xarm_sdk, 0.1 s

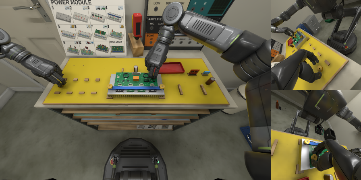R 484 -95 80, 0 1 -100, -86 50 1, 17, tips 15 31 124, 23 63 125, 6 62 125, -10 43 56, -22 42 51. L 454 395 47, 0 0 -100, 26 97 0, 32, tips 15 -23 125, 24 -70 126, 7 -70 126, -10 -40 66, -21 -39 59. Base. Head 0 45. Camera 180 2 412, 54 0 -84, 0 -100 0
right.set_servo_cartesian([483.7, -95.2, 79.9, 179.7, 0.7, -120.3])
right.set_gripper_position(147)
right.move_thumb(15.1, 31.0, 124.3)
right.move_index(23.5, 63.1, 125.4)
right.move_middle(5.9, 62.1, 125.2)
right.move_ring(-9.9, 42.9, 55.9)
right.move_little(-21.9, 41.8, 51.0)
left.set_servo_cartesian([454.1, 394.8, 46.7, 179.9, -0.1, 164.8])
left.set_gripper_position(282)
left.move_thumb(14.8, -23.3, 124.9)
left.move_index(24.0, -70.1, 125.7)
left.move_middle(6.5, -70.1, 125.8)
left.move_ring(-9.7, -40.1, 66.2)
left.move_little(-21.4, -38.7, 59.4)
base.move(0.0, 0.0, 0.0)
head.move(0.0, 45.0)

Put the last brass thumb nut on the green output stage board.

right.set_servo_cartesian([483.8, -95.2, 76.9, 179.7, 0.7, -120.3])
right.set_gripper_position(13)
right.move_thumb(15.1, 44.0, 120.3)
right.move_index(22.9, 55.5, 123.2)
right.move_middle(5.8, 55.9, 122.9)
right.move_ring(-10.0, 43.2, 55.8)
right.move_little(-21.6, 41.8, 50.9)
left.set_servo_cartesian([454.2, 394.8, 32.2, 179.9, -0.1, 164.8])
left.set_gripper_position(297)
left.move_thumb(14.9, -22.3, 124.9)
left.move_index(23.9, -71.0, 125.7)
left.move_middle(6.5, -70.9, 125.8)
left.move_ring(-9.8, -40.2, 65.7)
left.move_little(-21.2, -38.6, 59.3)
